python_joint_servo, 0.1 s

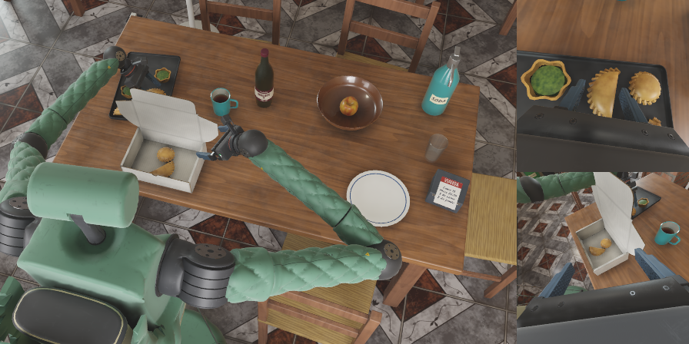R joints 45 55 -51 136 -106 54 -3, 585 -75 307, 25 75 -61, 95 -31 0, 110. L joints 47 35 -44 63 -89 79 -80, 924 300 30, 0 -64 -77, -100 -1 0, 62. Torso joints 741. Base. Camera -309 -484 1809, 48 13 -87, 27 -96 0
right.servo_j([0.783, 0.967, -0.899, 2.371, -1.847, 0.938, -0.053])
right.gripper.move(0.110)
left.servo_j([0.819, 0.603, -0.765, 1.094, -1.558, 1.379, -1.396])
left.gripper.move(0.062)
torso.move(0.741)
base.move(0.000, 0.000, 0.000)

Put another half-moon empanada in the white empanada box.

left.servo_j([0.814, 0.599, -0.768, 1.084, -1.560, 1.371, -1.405])
base.move(0.000, 0.000, -0.001)
